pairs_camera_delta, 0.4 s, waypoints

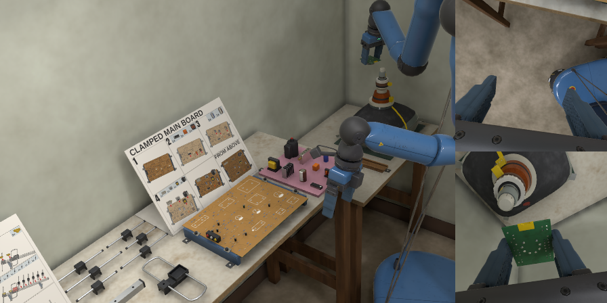R 600 -389 2099, 3 74 67, -90 32 -31, 55. L 297 142 1350, -8 86 50, 64 -34 68, 94. Base. Camera 1174, -12 -85 -51

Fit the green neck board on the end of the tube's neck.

R: position x=+38 y=+13 z=-29 rotation rx=-2.8 ry=-16.9 rz=-10.6 grip=-8 | L: position x=+0 y=+0 z=+0 | base forward=+0 left=+0 turn_left=+0.0
